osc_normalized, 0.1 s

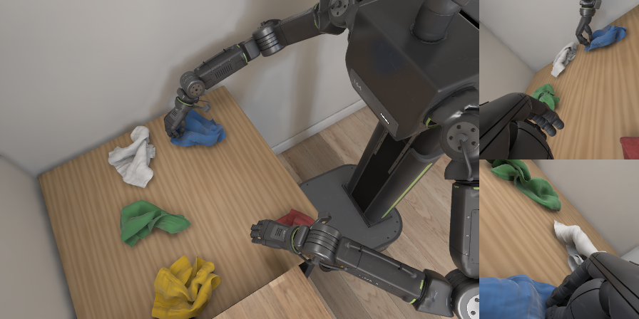R 599 -341 840, 10 3 -99, 94 33 10, 0, tips 12 33 104, 17 43 106, 4 45 105, -10 46 103, -23 47 92. L 468 145 942, 12 -13 -99, -66 73 -17, 50, tips 13 -8 105, 18 -71 105, 4 -71 105, -11 -71 102, -23 -73 92. Base. Camera 567 368 1802, -11 -48 -87, -92 38 -9

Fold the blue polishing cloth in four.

[0.002, 0.001, 0.002, -0.004, 0.009, 0.000, 0.85, -0.001, -0.040, -0.001, -0.004, 0.023, 0.006, 0.000, 0.038, 0.002, 0.003, 0.034, 0.000, 0.000, 0.032, 0.000, 0.000, 0.000, 0.000, 0.000, 0.000, 0.000, -0.24, 0.000, 0.000, 0.000, 0.000, 0.000, 0.000, 0.000, 0.000, 0.000, 0.000, 0.000, 0.000, 0.000, 0.000, 0.000, 0.000, 0.000, 0.000]
